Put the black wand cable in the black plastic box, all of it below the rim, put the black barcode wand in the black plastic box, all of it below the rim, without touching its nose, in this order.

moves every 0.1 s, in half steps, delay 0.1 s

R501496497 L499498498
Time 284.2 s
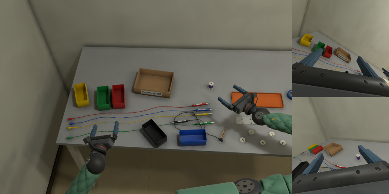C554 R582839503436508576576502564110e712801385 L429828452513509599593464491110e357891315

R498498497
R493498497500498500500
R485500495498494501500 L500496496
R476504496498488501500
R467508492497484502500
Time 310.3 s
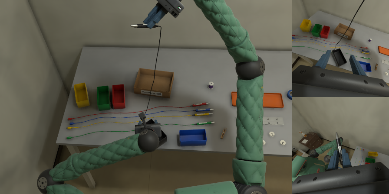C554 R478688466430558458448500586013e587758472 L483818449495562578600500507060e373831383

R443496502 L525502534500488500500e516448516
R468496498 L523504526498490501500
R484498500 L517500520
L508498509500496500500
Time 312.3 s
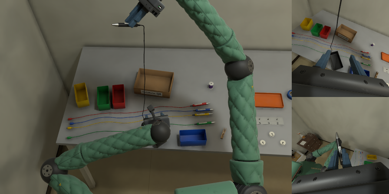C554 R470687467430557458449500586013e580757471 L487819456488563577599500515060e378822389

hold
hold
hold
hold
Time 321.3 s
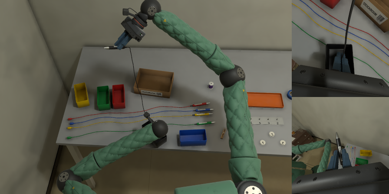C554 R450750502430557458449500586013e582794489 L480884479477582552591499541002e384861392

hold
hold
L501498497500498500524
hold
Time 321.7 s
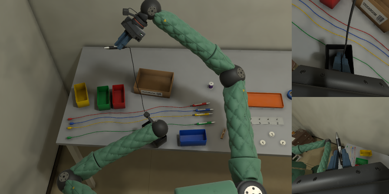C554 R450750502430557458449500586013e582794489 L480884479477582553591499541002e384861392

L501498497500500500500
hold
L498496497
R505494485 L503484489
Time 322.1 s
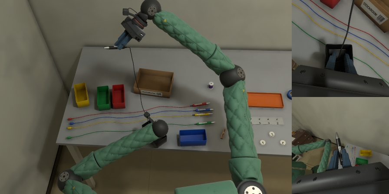C554 R450750502430557458449500586013e582794489 L480884479477582552591499541026e384861392

R515492470 L507470480
R527490449 L515448467
R540488430 L521426457503502501500e493438509
R547486418e546504498 L526410454508508502500e488414503
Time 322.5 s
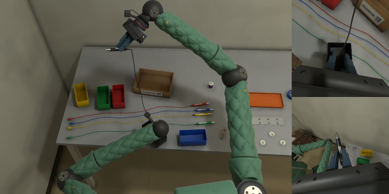C554 R454749496429557458449500586013e588795489 L482877474477582553591499541026e384855393

R548484413 L527398456517516506500
R546484414 L528392458523520507500
R542486419 L526392461526522508500
R536488432 L527394463526522508500
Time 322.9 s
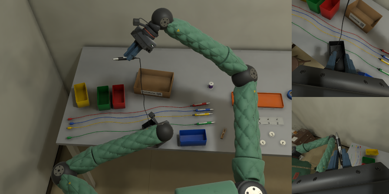C554 R463746479429557459449499586013e599794488 L488857466480574565595498531026e382839393

R529492450 L528396465526522508500
R516494472 L522416471520518507500
L514438477515514502500
R499498494 L508464486508508502500
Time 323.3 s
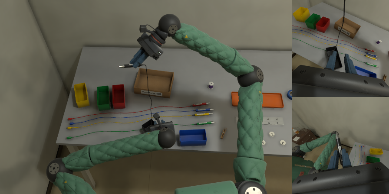C554 R469745471429557458449500586013e602794488 L493839459487561578599500517026e380829391

hold
hold
R501496497 L501498497
L501498497502500499500
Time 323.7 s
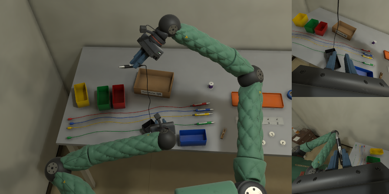C554 R468746471430557458449500586013e603794488 L494836459488559580599500514026e380828392

hold
hold
hold
hold
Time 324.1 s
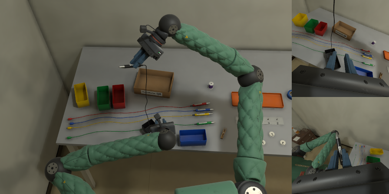C554 R468745471430557458449500586013e602794488 L494836459489559580599500514026e380828391

hold
hold
hold
hold
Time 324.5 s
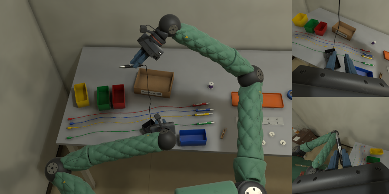C554 R468745471430557458449500586013e603794488 L494836459489559580599500514026e380828391

hold
hold
hold
hold
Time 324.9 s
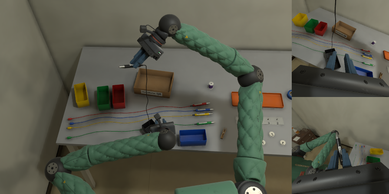C554 R468745471430557458449500586013e603794488 L494836459489559580599500514026e380828391

hold
hold
hold
hold
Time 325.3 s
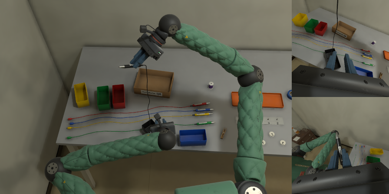C554 R468745471430557458449500586013e603794488 L494836459489559580599500514026e380828391

L492500514500500500534
L484506535
L474512558497500499500
L469514572
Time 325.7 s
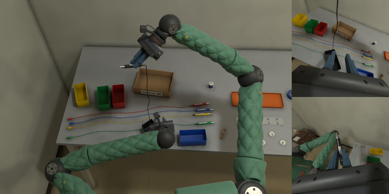C554 R468745471430557458449500586013e603794488 L491838466489560580599500514060e379830390

L466514579497500499500
L466516579
L466516579e499530498
L466516576499500498500e501530502
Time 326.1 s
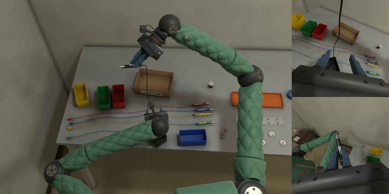C554 R468745471430557458449500586013e603794488 L485841480489561578599500514060e379833390

Re497504502 L471512561e502524503
L480508545e505520504
L490498522
L496500505500500500500
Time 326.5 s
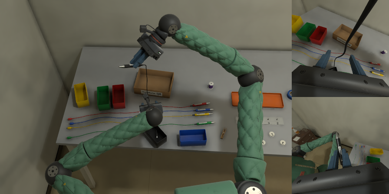C554 R468745471430557458449500586013e603794488 L480844493489562578599499515060e379836390

hold
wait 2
L501498497
L501498497500500500460
L501498497500500500460
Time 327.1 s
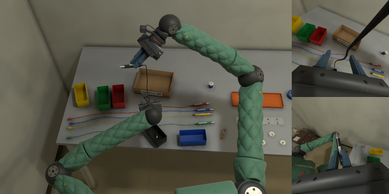C554 R468745471430557458449500586013e603794488 L480844493489562578599499515060e379835390

L500496496500500500460
hold
hold
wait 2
L499498498500500500460
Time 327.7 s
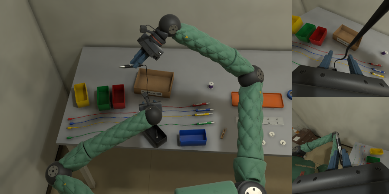C554 R468745471430557458449500586013e603794488 L480844493489562578599499515026e379835390

L499498498500500500474
hold
L501496497
hold
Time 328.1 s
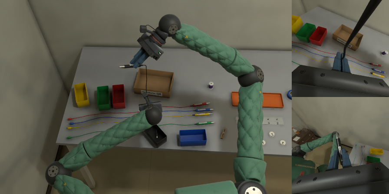C554 R468745471430557458449500586013e603794488 L480844493489562578599499515002e379835390

hold
hold
hold
hold
L498496497
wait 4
R495496499 L504498479
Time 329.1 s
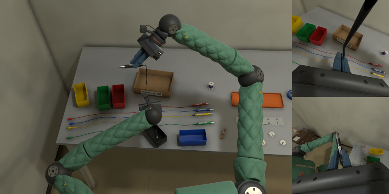C554 R468745471430557458449500586013e603794488 L480844493489562578599499515002e379835390

R490498499 L509500457
R491502489 L515502435497500499500
R495506475 L518504421
R500510469 L521506418496500500500
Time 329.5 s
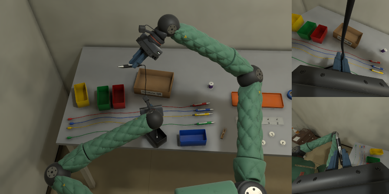C554 R467746470430557458449500586013e602794488 L482844484489563577599499515002e377835388

R501514471 L524510416496500500500
R502524473 L527516421496498500500
R504532476 L528526423495496499500
R507546480 L529536427495496499500
